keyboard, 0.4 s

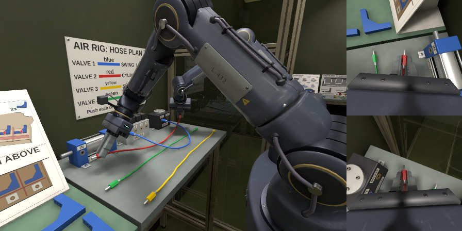R 41 250 948, 4 80 60, 100 1 -7, 13. L -225 253 497, -44 81 -39, -67 0 75, 13. Base. Camera 320, 0 26 97, 100 -1 0

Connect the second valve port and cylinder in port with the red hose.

R> a10 r22 s28 q15 x13 L> a2 r21 e16 x13
